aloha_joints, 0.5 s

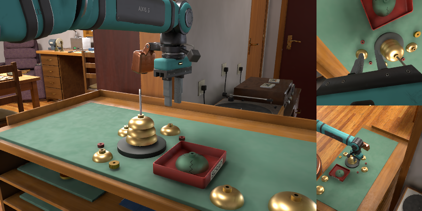R joints 2 15 78 0 87 -77, 809 -29 139, -1 0 -100, -97 26 1, 32. Camera 137 -337 341, 85 45 -28, 47 -89 -1
[0.040, 0.259, 1.369, 0.002, 1.517, -1.351, 0.29]

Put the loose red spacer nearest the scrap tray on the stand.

[0.064, 0.303, 1.441, 0.000, 1.391, -1.083, 0.29]
